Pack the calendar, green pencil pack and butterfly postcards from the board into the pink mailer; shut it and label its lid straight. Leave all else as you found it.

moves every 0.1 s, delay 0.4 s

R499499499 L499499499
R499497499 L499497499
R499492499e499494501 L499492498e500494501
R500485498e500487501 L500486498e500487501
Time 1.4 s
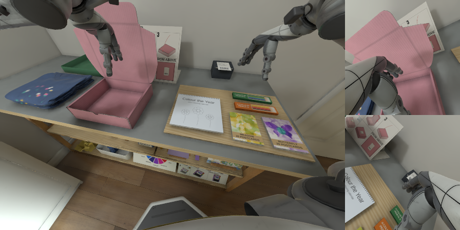C546 R569546356500600500482500598104t509490633i525612635m507613635r489613631e639543293 L447539347500600500518500402104t509510633i525388635m506387635r489387631e371512290 E490546

R500478498e499480501 L500479498e500481501
R499474498e499477503 L499474499e501478501
R499472499e498476503 L499472499e501477500
R499477499e499480503 L499477499e501480501
R499478498e499480502 L499478499e500481501
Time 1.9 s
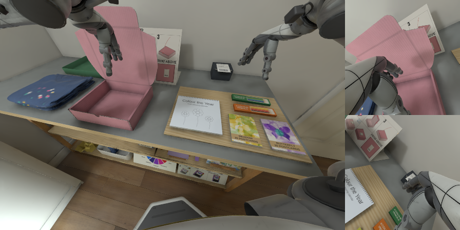C546 R569546356500600500482500598104t509490633i525612635m507613635r489613631e639543293 L448538347500600500518500402104t509510633i525388635m506387635r489387631e372512290 E490546

R499478499e499479502 L499478499e500480501
R499477499e499479502 L499478498e500480501
R500478498e499480501 L499479498e500480501
R500478498e499480501 L499478499e500480501
R499478498e499480502 L499478499e500480501
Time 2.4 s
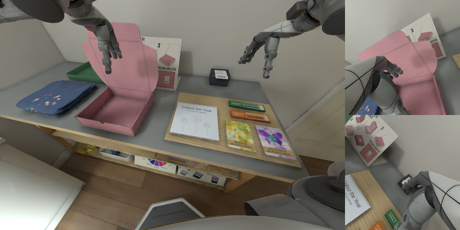C546 R569544356500600500482500598104t509490633i525612635m507613635r489613631e638542293 L447537347500600500518500402104t509510633i525388635m506387635r489387631e372511289 E490546

R499477499e499479502 L499478499e500479501
R499478499e499479501 L499479499e500479501
R499481499e500481501 L499481498e500480501
R499486498e500485500 L499486498e499485501
R499492498
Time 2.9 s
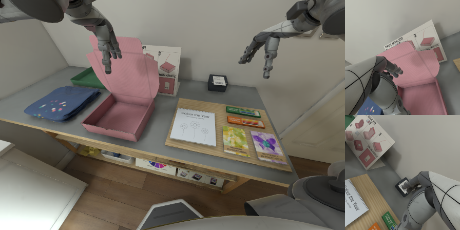C546 R569544356500600500482500598104t509490633i525612635m507613635r489613631e638542293 L447537347500600499518500402104t509510633i525388635m506387635r489387631e372512289 E490546

L499498499
hold
hold
hold
hold
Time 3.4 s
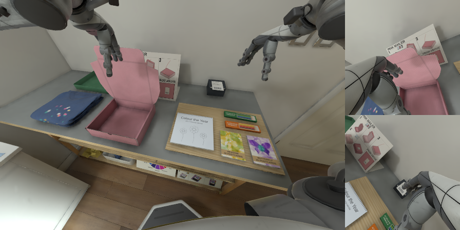C546 R569546356500600500482500598104t509490633i525612635m507613635r489613631e639543293 L447539347500600499518499402104t509510633i525388635m506387635r489387631e371513290 E490546

R499499500501500500500
R498498504503499499500
R497497510507497497500e500499501
R496495515511495496500e500496499
R494492520515493494500e502497498
R493489524519490492500e501496498
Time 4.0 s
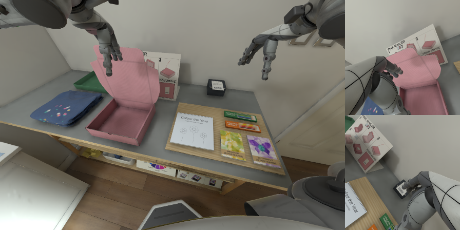C546 R569546357500600502481498598104t509490633i525612635m507613635r489613631e639543293 L447539347500600500518500402104t509510633i525388635m506387635r489387631e371512290 E490546

R491487526523487489500e501495497
R487485526526484485500e501496498
R482484526529480481500e500497499
R476485524532476476500e501500499
R469489520534470471500e500501499
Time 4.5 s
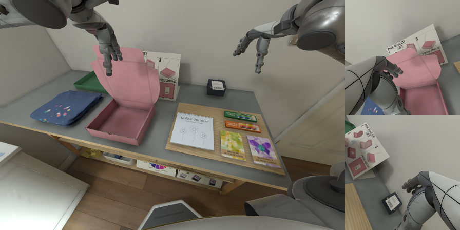C546 R566542370510595530465475590104t509490633i525612635m507613635r489613631e639540292 L447539347500600500518500402104t509510633i525388635m506387635r489387631e371512289 E490546

R461497513534466466500e500502500
R455506504535464462500e500504501
R450514493536462459500e500506502
R447524481536460458500e500506502
R447535468536458459500e500505501
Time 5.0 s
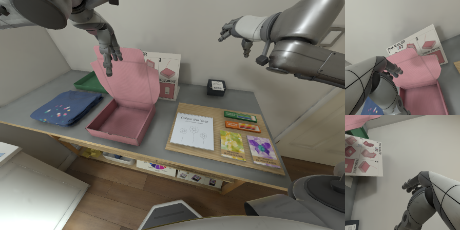C546 R555535383519561577422462550104t509490633i525612635m507613635r489613631e639539291 L447539347500600499518500402104t509510633i525388635m506387635r489387631e372513289 E490546

R449545456535457461500
R456554447532457464500
R465560439530456467500
R475562434527457471500
R486562433522459475500
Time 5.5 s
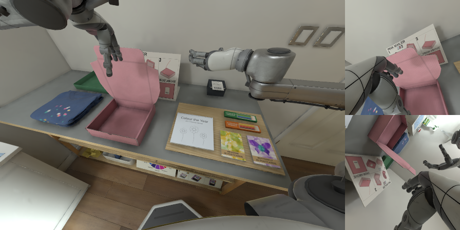C546 R525547372468494595409531471104t509490633i525612635m507613635r489613631e639541292 L447539347500600499518500402104t509510633i525388635m506387635r489387631e372512289 E490546

R495559435518462479500
R502552442514466483500
R506543449511470486500e497500504
R508533460508476489500e498498504
R507522472505483493500e499499503
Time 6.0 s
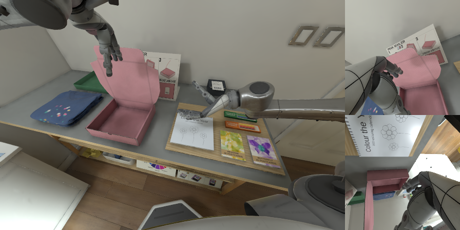C546 R511578338410489543468582453104t509490633i525612635m507613635r489613631e640543291 L447539347500600500518500402104t509510633i525388635m506387635r489387631e372512289 E490546

R504512484502490496500
R502504493
hold
hold
hold
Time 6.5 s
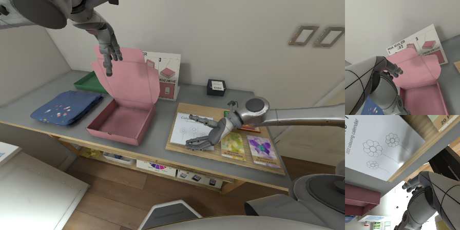C546 R514594318400500507498591459104t509490633i525612635m507613635r489613631e640543291 L447539347500600500518500402104t509510633i525388635m506387635r489387631e372512290 E490546

hold
R499499498
hold
R499499498
R499499498
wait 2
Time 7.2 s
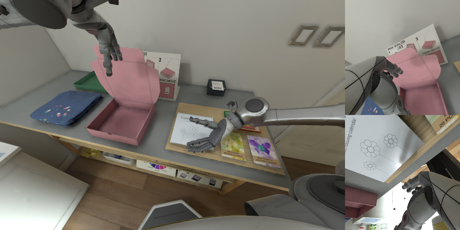C546 R515594318400501506499591459104t509490633i525612635m507613635r489613631e640542291 L447539347500600499518500402104t509510633i525388635m506387635r489387631e372512290 E490546

hold
L501498501501501500500
L503496505504504500500
L505494512508508500500e498502499
L507491518512512501500e497501498
L509486523516517503500e497502498
L512482527520521505500e496504498
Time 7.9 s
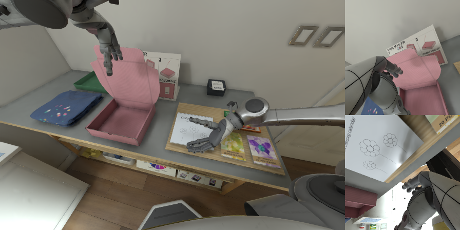C546 R514594317400501506499591459104t509490633i525612635m507613635r489613631e640542291 L448538349500600502516502401104t509510633i525388635m506387635r489387631e372513290 E490546

L514477529525525508500e496506498
L516473528529528513500e494506497
L518470524534530518500e494505496
L521469518537533523500e493507496
L524471509540534530500e492509496
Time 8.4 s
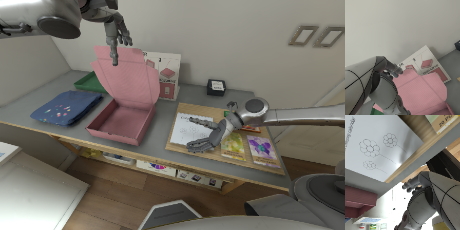C546 R514594317400501506499591458104t509490633i525612635m507613635r489613631e640543291 L454530363497595532482531407104t509510633i525388635m506387635r489387631e371513289 E490546

L527477499543534535500e493509496
L531486489545535539500e493509496
L533498479546535543500e493509496
L532512471546534545500e493509496
L529528465544534546500e494508496
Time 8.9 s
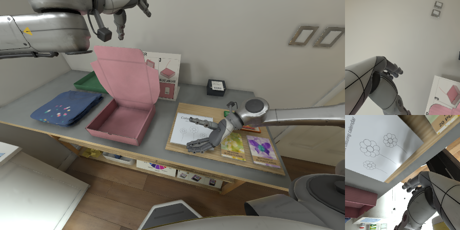C546 R515594317400501506499591458104t509490633i525612635m507613635r489613631e640543291 L466514373496552586419549466104t509510633i525388635m506387635r489387631e368515287 E490546

L524542461541534546500
L517554459538534545500
L508562460534532542500
L499566463530531539500e496507498
L492565467525529536500
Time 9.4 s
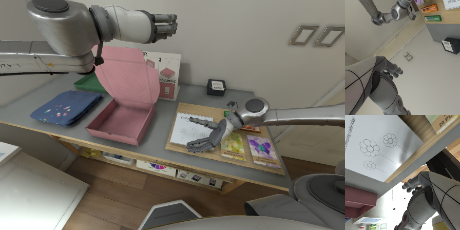C546 R514594317400501506499591458104t509490633i525612635m507613635r489613631e640542291 L484520359540488591412468535104t509510633i525388635m506387635r489387631e365517284 E490546

L486561473520525532500
L484552478515522527500
L484542482511518521500
L486530487507513516500
L491517492504507510500
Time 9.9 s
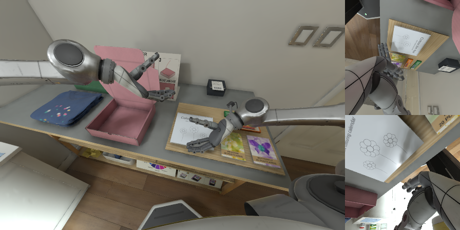C546 R515594317400501506499591458104t509490633i525612635m507613635r489613631e640543291 L486553339587494549476408531104t509510633i525388635m506387635r489387631e362520281 E490546

L496507497501503505500
hold
hold
hold
hold
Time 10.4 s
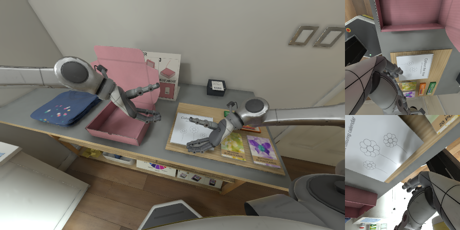C546 R515594317400501506499591459104t509490633i525612635m507613635r489613631e640543291 L481567333594511531504402522104t509510633i525388635m506387635r489387631e362520281 E490546

hold
L499499498
L499499497
hold
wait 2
R502498505504499497500 L505502503502501503500
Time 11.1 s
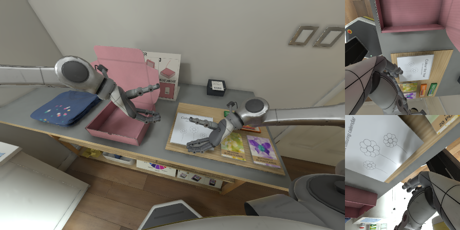C546 R514594317400501506499591458104t509490633i525612635m507613635r489613631e640543291 L480567333594512531505403522104t509510633i525388635m506387635r489387631e362520281 E490546

R505497511508497494500 L511505507505502507500
R510495520513495490500 L520510512508502513500
R513493527517494487500 L527514517511503518500
R515492533521493485500 L533516520514504522500
R516492535522492483500 L536518521515504523500
R516491535523492482500 L537518522515504524500
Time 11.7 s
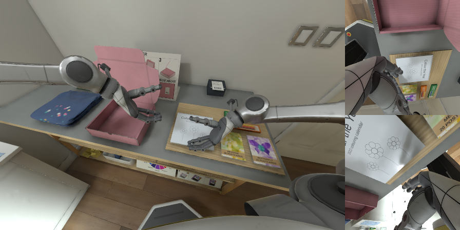C546 R516594321400507503505594466104t509490633i525612635m507613635r489613631e639539292 L484569335594517529512402517104t509510633i525388635m506387635r489387631e369514287 E490546

R515490535523492482500 L536518522515504524500
R514491535523492483500 L534517520514504523500
R514491533523492483500 L531516518513503521500
R513492532522493483500 L524512513510502516500
R512492529520494484500 L516508508507501511500
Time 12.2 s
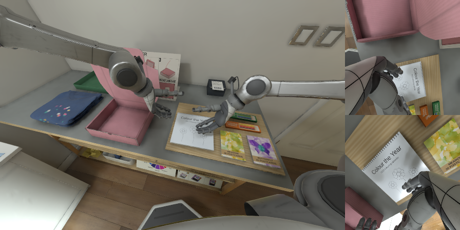C546 R524591338406534497534594506104t509490633i525612635m507613635r489613631e635532296 L501580346585545529549413491104t509510633i525388635m506387635r489387631e405495303 E490546

R508494522516495488500 L507504503504500506500e526497500
R504495515511497492500
R502495509505499496500e497496504
R500496504501501499500 Lt500503499
Rt501506502
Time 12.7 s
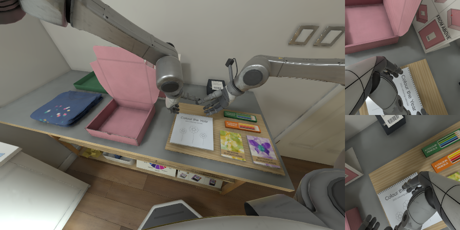C546 R532589355419559503554571545104t509490633i525612635m507613635r489613631e632528299 L512587355571562534570433475104t509509633i525388635m506387635r489387631e431490307 E490546

hold
Rt501507502 Lt500501500
Rt501508503 Lt502488503i501492497m500496500r500499500
Rt501508503 Lt507457504i502478489m500482497r499491498
Rt501508503 Lt513422492i503466478m499467490r497476490
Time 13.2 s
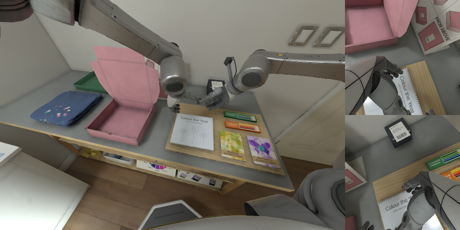C546 R533589358423563506556564553104t508486632i525612635m507613635r489613631e632527300 L513588356570562535571433477104t509508634i525388635m506387635r489387631e433490307 E490546

L499500497t518409471i503468475m498458480r495471485
Rt500498499 Lt515430465m498472483r494471480
Rt499496499 Li501491490m499486488
R499499499 Li500495495m500492492r497490490
Rt500497499 Lt501495494i500496495m500495495r499495495
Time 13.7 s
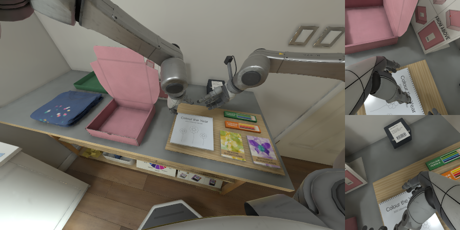C546 R533588359422563506556565551102t509494634i525612635m507613635r489613631e632527300 L513588355570562535571434475063t522434629i528357617m506353625r486364622e433489307 E490546

Rt500499500 Lm500497497
Rt502512503i501508497m500503500r500501500 Li500500499m500499499
Rt507544505i502522489m500518497r499509498 Li501496495
Rt514579493i503534478m499534490r497524490
Rt518592472i503532475m498542480r495529485
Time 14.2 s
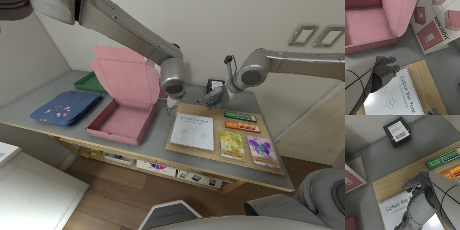C546 R533589359422563506556565551104t509490633i525612635m507613635r489613631e632527300 L513588355570562535571434475037t530396601i528349609m505335611r481344605e433489307 E490546

Rt515571465m498528483r494529480
Ri501510490m499514488 Li500501500
Rm500508492r497510490
Rt501505494i500504496m500505495r499505495
Ri500501499m500503497 Li501495493 B500501499
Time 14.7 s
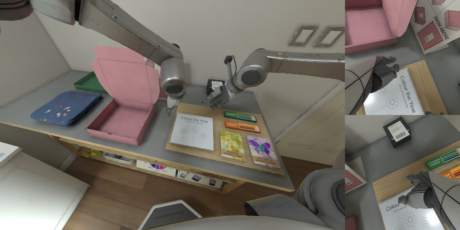C546 R533589359422563506556565550048t527589616i528649612m505658618r484645616e632527300 L513588355570562535571434475038t530396601i529348608m505334610r481344605e433489307 E490546

Ri500501498m500501499 B500507492
Ri500501498 B501520479
Ri500500499 Li500496495 B503534463
Ri501504495 B505546450
B506556440
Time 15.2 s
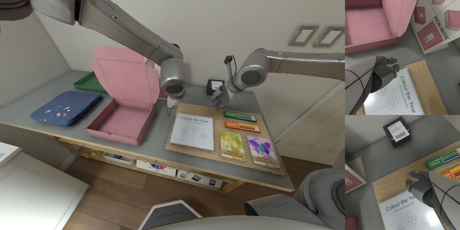C546 R533589359422562506556566550038t530604601i528652608m505665610r481656605e631527300 L513588355570562535571434475038t530396601i529349610m505334610r481344605e433489307 E490546

B507562434
B507562432
Ri500503496 B506559435
B505554441
B504545451
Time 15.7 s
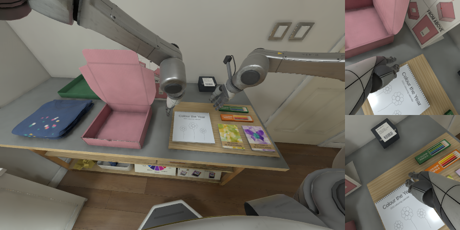C546 R533588359422563506556565551038t530604601i529652609m505666610r481656605e631527301 L512588355570562535571434475038t530396601i528348609m505334610r481344605e433489307 E490546

B503533464
B502518480
hold
Li500501500
Li500497496
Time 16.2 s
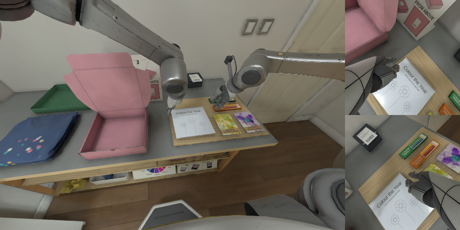C546 R534588359422563506556565551038t530604601i529652609m505666610r481656605e633527300 L514588355570562535571434475038t530396601i528348609m505334610r481344605e435489307 E490546

hold
hold
hold
hold
hold
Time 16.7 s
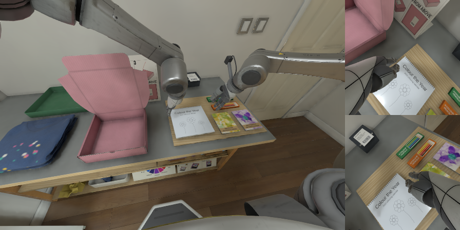C546 R533589359422562506556566550038t530604601i529652609m505666610r481656605e631527300 L513588355570562535571434475038t530396601i528349609m505334610r481344605e433489307 E490546

hold
hold
E501499
E508488
E518474
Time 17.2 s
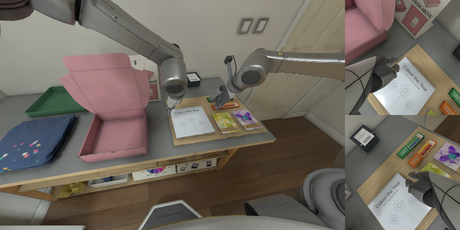C546 R533589359422562506556565550038t530604601i529652609m505666610r481656605e631527300 L513588355570562535571434475038t530396601i528348609m505334610r481344605e433489307 E490546

E523468
hold
hold
hold
hold
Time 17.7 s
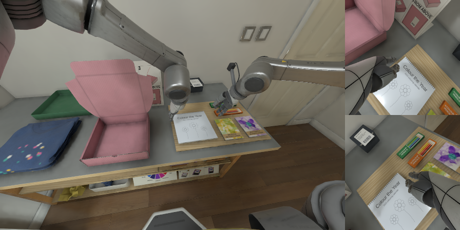C543 R539590356422562509558565548038t530604601i529652609m505666610r481656605e634528294 L518589353571562532570434472038t530396601i528348609m505334610r481344605e436490309 E493543

hold
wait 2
R497507499 L500507499
R496516499 L500517499
R494527499 L501527500
R493532499 L502532500
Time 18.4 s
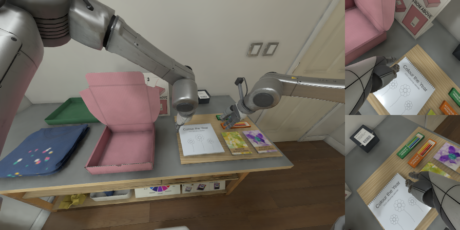C539 R545591354423562513561565545038t530604601i529652609m505666610r481656605e637530286 L524591351573562528568434468038t530396601i528348609m505334610r481344605e440492311 E495539

R493531499 L501531499500499500500
R495526498 L500526498
R496519498 L500518498e513511504
R497512498 L500511498e510507502
R498508498 L500506498e506506502
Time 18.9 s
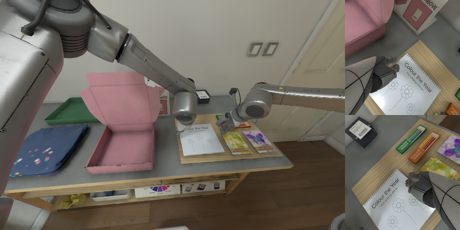C539 R542605354423562512560566545038t530604601i529652609m505666610r481656605e636535291 L525604352573562528568434469038t530396601i528348609m505334610r481344605e446499315 E495539

R499505499500499500500 L500504499e503506503
Le502504502
R499501500500500500500
hold
hold
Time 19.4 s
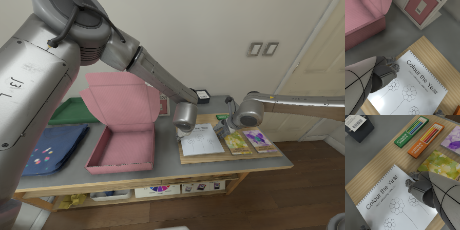C539 R541611353423563512560565546038t530604601i529652609m505666610r481656605e635539294 L525611352573562529569434469038t530396601i528348609m505334610r481344605e450502316 E495539

R498499499 L500499499
R497498499r499501499 L502499499
R495497498 L504499499
R493497498 L505498499
R491497498 L506498499
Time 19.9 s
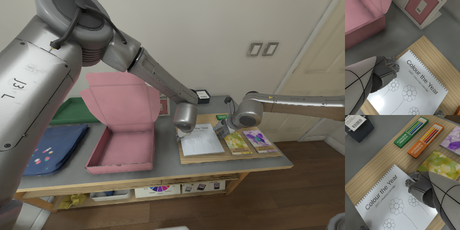C539 R541612354424563512561565545038t530604601i529652609m505666610r481656606e635539294 L526611352573562529569434469038t530396601i528348609m505334610r481344605e451502316 E495539

R490496498r501500500 L507497499
R492494498 L506495499i500501500
R493490498r501498502 L504491499i501497496
R492484496m501497504 L500484498m501503504
R489479494r501496505 L495478495m501504505
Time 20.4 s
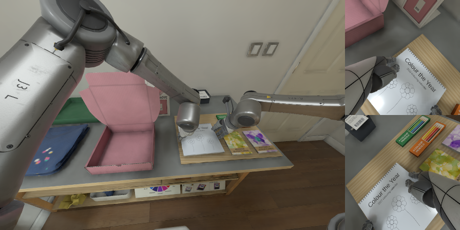C539 R538611353423563512561565545039t530604601i529652609m505667609r480658604e634539295 L528611352572563529569434469039t530396601i528348609m505333609r481343604e452502316 E495539

R481475489m501496506e495489506 L487474490501501499500m501505506r501504505
R473472485500500501500m501494507r501495506 L478473485m501505507
R464472480m501493508 L469473481m501506507r501505506
R456474478500500501500r502494507 L462474479500502498500m501507508r501506506
R450479480r502494507 L457479481m502509509r501506507e457480485
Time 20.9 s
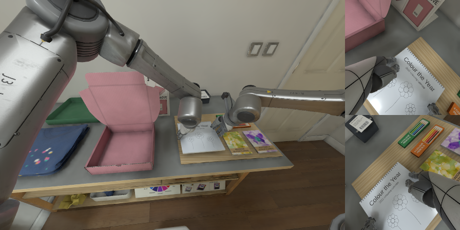C539 R534603351424563513561565545040t530604601i529652609m504669606r480660601e632535297 L526603350572563529570435469040t530396601i529348609m504331606r481340601e448497313 E495539

R447485484m502493508r502493508 L454485485i500497496m502506506r501506506e457485486
R444491488500499502500m502492509r502492508 L452492489m502510510r501505506e454492487
R442495492m502491510r502492509 L450497492m501506505r500505506e450498488
R440498493r502492509 L449499493m501510509e448502486
R439498493m502490510r502493508 L449499493m501505503e446504483
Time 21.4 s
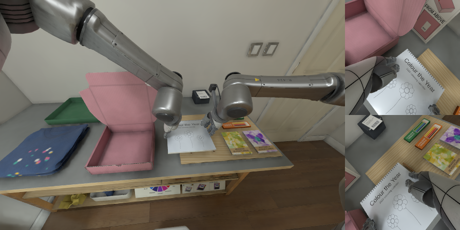C539 R517592343424564514563564544040t530604601i529652609m504669606r480659602e623532308 L508592342572563529569435468039t530396601i529348609m504333609r481343604e433486307 E495539

R439499493m502490511r502491510 L449499493e446506480
R439498494m502490511 L449499494500501498500m502507505e443510477
R440499494r502491510 L449499494m502505504r501506506e435521474
R441499494m501490510 L449500494e429531469
R441499493 L448500495m502506507r501507508e431535463
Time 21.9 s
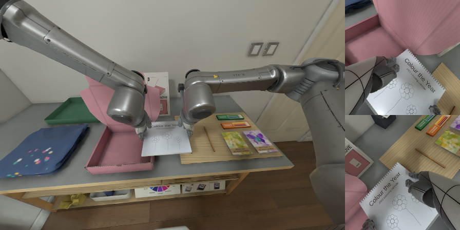C539 R486591338425565514563564544039t530604601i529652609m505667608r481658603e589531331 L478591338572563528569436468039t530396601i528348609m504333608r480342604e403483295 E495539

R442498493m500491510r501492508 L449500494m502507508e436538458
R445498494 L453499494m502508509e447533456
R451499494 L459499495m502508510r502510511e458530458
R463499495m500492508 L470499496e470526466
R474498497m501491508 L482499497m502509510r502511512e481520477
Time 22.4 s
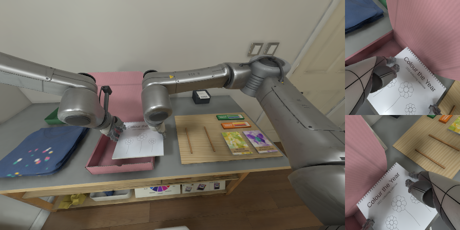C539 R458591336425565514563564544038t530604601i529652609m505665610r481656606e559532338 L450591335572564528570436468039t530396601i528348609m505332605r480341601e370496276 E495539

R485498498r502493507 L494499498m502507508r501511512
Rm501492508 L502499499m502508509r501511512
Rm501491509 Lm501508509r501511512
Lr501512512
Lm501509509r501511511
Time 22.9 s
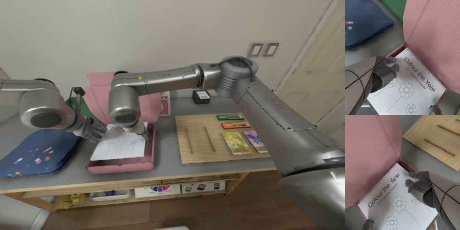C539 R443591334425565514563564544038t530604601i529652609m505665610r481656605e544532337 L434591334572564528570436469039t530396601i528348609m505333607r481342603e358506261 E495539

R496499499 Lm501509510
R496506502m501490510 L506506503r502511511
R497514506 L506515507m502509510
R497524508m501490511r502492509 L506525509
R496531508 L506531508
